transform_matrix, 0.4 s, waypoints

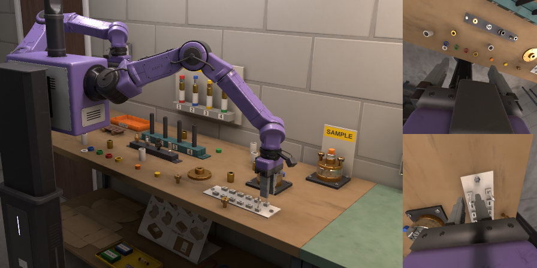R 243 -738 55, 0 0 -100, -99 16 0, 26. L 359 -4 307, 0 0 -100, 0 -100 0, 94. Base. Camera -957 -1215 646, 81 50 -30, 53 -85 2
right matrix: -0.157 -0.988 -0.002 0.243 -0.988 0.157 -0.001 -0.738 0.002 0.002 -1.000 0.055; gripper: 0.026
left matrix: 1.000 0.000 0.000 0.359 0.000 -1.000 0.000 -0.004 0.000 0.000 -1.000 0.307; gripper: 0.094
base: 0.000 0.000 0.000

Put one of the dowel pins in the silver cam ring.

right matrix: -0.157 -0.988 -0.002 0.244 -0.988 0.157 -0.002 -0.738 0.002 0.002 -1.000 0.055; gripper: 0.000
left matrix: 1.000 0.001 0.000 0.359 0.001 -1.000 0.000 -0.004 0.000 0.000 -1.000 0.307
